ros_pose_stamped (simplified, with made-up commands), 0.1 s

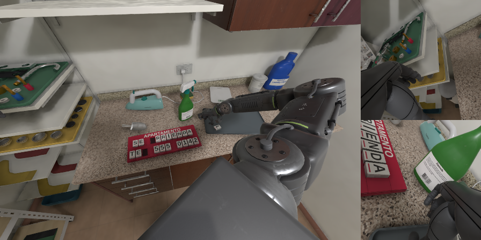R 380 -493 955, -1 0 -100, 98 19 -1, 32, tips 12 9 92, 13 70 91, 5 37 62, -8 34 56, -18 33 49. L 547 164 1296, 0 0 -100, -100 0 0, 81, tips 13 10 103, 18 -89 104, 3 -90 105, -11 -90 102, -24 -88 86. Base. Head -41 48. Camera 112 -53 1525, 50 -44 -75, -66 -75 0
right_pose: {position: {x: 0.3803, y: -0.4934, z: 0.9554}, orientation: {x: -0.637, y: -0.771, z: 0.002, w: 0.005}}
right_gripper: {position: 0.0320}
right_thumb: {thumb_x: 0.0123, thumb_y: 0.0085, thumb_z: 0.0915}
right_index: {index_x: 0.0126, index_y: 0.0697, index_z: 0.0915}
right_middle: {middle_x: 0.0054, middle_y: 0.0366, middle_z: 0.0621}
right_ring: {ring_x: -0.0084, ring_y: 0.0340, ring_z: 0.0555}
right_little: {little_x: -0.0182, little_y: 0.0330, little_z: 0.0494}
left_pose: {position: {x: 0.5466, y: 0.1642, z: 1.2956}, orientation: {x: 0.708, y: -0.707, z: -0.001, w: 0.001}}
left_gripper: {position: 0.0806}
left_thumb: {thumb_x: 0.0126, thumb_y: 0.0103, thumb_z: 0.1033}
left_index: {index_x: 0.0177, index_y: -0.0890, index_z: 0.1042}
left_middle: {middle_x: 0.0033, middle_y: -0.0895, middle_z: 0.1052}
left_ring: {ring_x: -0.0105, ring_y: -0.0901, ring_z: 0.1021}
left_little: {little_x: -0.0237, little_y: -0.0879, little_z: 0.0857}
base: {forward: 0.0000, left: 0.0000, turn_left: 0.000}
head: {pan: -0.719, tilt: 0.839}

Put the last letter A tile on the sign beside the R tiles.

right_pose: {position: {x: 0.4087, y: -0.5543, z: 0.9493}, orientation: {x: -0.606, y: -0.795, z: 0.002, w: 0.001}}
right_gripper: {position: 0.0325}
right_thumb: {thumb_x: 0.0117, thumb_y: 0.0081, thumb_z: 0.0913}
right_index: {index_x: 0.0124, index_y: 0.0698, index_z: 0.0915}
right_middle: {middle_x: 0.0054, middle_y: 0.0366, middle_z: 0.0622}
right_ring: {ring_x: -0.0084, ring_y: 0.0340, ring_z: 0.0556}
right_little: {little_x: -0.0179, little_y: 0.0331, little_z: 0.0492}
left_pose: {position: {x: 0.5463, y: 0.1643, z: 1.2957}, orientation: {x: 0.708, y: -0.707, z: -0.001, w: 0.001}}
base: {forward: -0.0001, left: -0.0001, turn_left: 0.000}
head: {pan: -0.717, tilt: 0.839}
